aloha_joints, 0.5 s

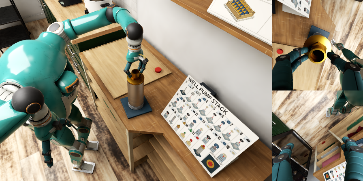R joints -14 105 60 126 -57 108 138, 254 -360 1135, 0 -1 -100, 0 100 -1, 126, tips 0 -75 146, 12 74 147, -12 74 147. L joints 109 46 -69 88 -76 99 -67, 479 69 1090, 1 -1 -100, -70 -72 0, 50, tips 0 34 145, 12 -33 146, -12 -33 146. Torso joints 470. Base. Camera 557 -613 1730, -7 66 -75, 99 10 -1
[1.903, 0.810, -1.208, 1.544, -1.331, 1.721, -1.161, 0.39, 0.000, 0.034, 0.145, 0.012, -0.033, 0.146, -0.012, -0.033, 0.146, -0.242, 1.825, 1.056, 2.197, -0.991, 1.881, 2.412, 1.00, 0.000, -0.075, 0.146, 0.012, 0.074, 0.147, -0.012, 0.074, 0.147, 0.470, 0.000, 0.000, 0.000]

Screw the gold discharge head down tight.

[1.967, 0.817, -1.307, 1.529, -1.279, 1.668, -0.071, 0.39, 0.000, 0.034, 0.145, 0.012, -0.033, 0.146, -0.012, -0.034, 0.146, -0.244, 1.826, 1.053, 2.197, -0.992, 1.879, 2.411, 1.00, 0.000, -0.075, 0.146, 0.012, 0.074, 0.147, -0.012, 0.074, 0.147, 0.470, 0.000, 0.000, 0.000]
